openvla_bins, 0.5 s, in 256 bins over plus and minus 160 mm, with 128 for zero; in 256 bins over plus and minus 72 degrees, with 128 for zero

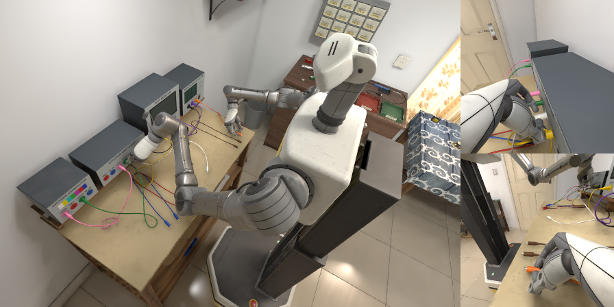R 49 -115 1403, 42 81 41, -58 58 -57, 0, tips 18 39 121, 19 61 123, 7 47 77, -11 44 69. L -419 17 1053, -52 36 78, 41 -70 59, 5, tips 17 -36 122, 18 -68 123, 7 -47 70, -11 -46 62. Base. Camera 1744, 13 -64 -76

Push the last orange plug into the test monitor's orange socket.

91 99 69 137 169 178 1 128 131 127 128 126 128 128 128 125 128 128 124 170 136 91 122 164 166 17 128 126 128 128 131 128 128 128 133 128 129 132 128 128 128
